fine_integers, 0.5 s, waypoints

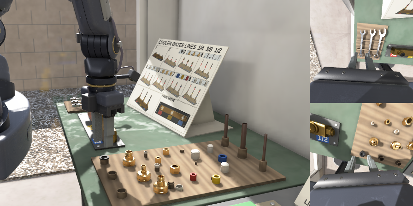R 336 -116 849, 0 1 -100, 37 -93 -1, 36. L 408 491 951, 0 0 -100, 0 -100 0, 24. Base. Camera 195 -843 1131, 34 91 -26, 94 -35 1
33634,-11570,84893,-30801,-5884,52,3561,40846,49149,95071,31393,-16,-66,2371,0,0,0

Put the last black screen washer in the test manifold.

33656,-11994,83844,-30853,-5881,76,3561,40887,49203,95018,31400,-15,-68,2371,1,-14,-2
